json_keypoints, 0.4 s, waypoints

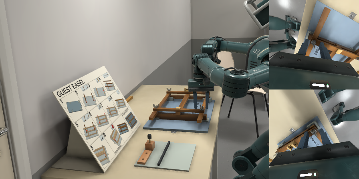R 350 -65 866, 0 0 -100, -93 36 0, 39. L 356 234 864, -1 0 -100, 99 15 -1, 39. Base. Camera 214 1632 1323, 30 -92 -26, -95 -29 -6
{"right": {"points": [350.8, -64.8, 985.7, 377.8, -75.4, 865.7, 323.0, -54.0, 865.8]}, "left": {"points": [356.3, 234.1, 983.6, 384.6, 238.4, 863.4, 326.6, 229.7, 863.8]}, "base": [0.0, 0.0, 0.000]}

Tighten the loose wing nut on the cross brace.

{"right": {"points": [350.9, -64.9, 985.4, 359.6, -68.9, 865.3, 341.4, -60.6, 865.4]}, "left": {"points": [356.5, 234.0, 983.3, 365.6, 235.0, 863.3, 345.7, 233.2, 863.4]}, "base": [-0.1, 0.0, 0.000]}
